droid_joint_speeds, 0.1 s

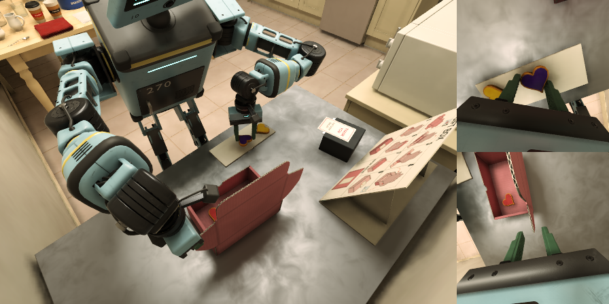R joints 129 14 -84 31 101 -100 -75, 683 -200 1029, -3 23 -97, 100 8 -2, 36. L joints 100 45 -80 136 70 -93 63, 375 148 849, 13 -6 -99, -42 -91 0, 51. Torso joints 375. Base. Camera 913 -232 1555, -55 31 -77, 52 85 -3

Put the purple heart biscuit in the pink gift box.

[-0.01, 0.00, 0.00, 0.00, 0.00, 0.01, 0.00, 0.67, 0.21, 0.00, 0.03, 0.03, 0.24, -0.03, 0.05, 0.56, 0.005, 0.000, 0.000, 0.00]
